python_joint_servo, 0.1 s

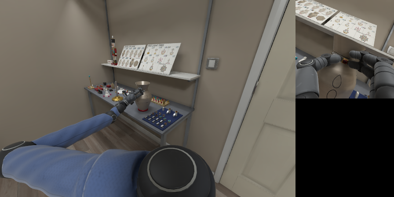R joints 79 -4 99 110 -22 1 -8, 451 -980 968, -23 -93 28, -87 32 37, 21, tips 0 -23 159, 15 21 160, -15 21 160. Torso joints 432. Base. Head -72 22. Camera 84 -94 1285, 28 -88 -38, -95 -31 0
arm.servo_j([1.376, -0.071, 1.732, 1.927, -0.385, 0.024, -0.144])
arm.gripper.move(0.021)
arm.move_thumb(0.000, -0.023, 0.159)
arm.move_index(0.015, 0.021, 0.160)
arm.move_middle(-0.015, 0.021, 0.160)
torso.move(0.432)
base.move(0.000, 0.000, 0.000)
head.move(-1.259, 0.390)

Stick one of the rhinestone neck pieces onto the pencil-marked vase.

arm.servo_j([1.374, -0.073, 1.734, 1.927, -0.386, 0.028, -0.142])
arm.move_thumb(0.000, -0.022, 0.158)
arm.move_index(0.015, 0.020, 0.160)
arm.move_middle(-0.015, 0.022, 0.160)
head.move(-1.258, 0.390)
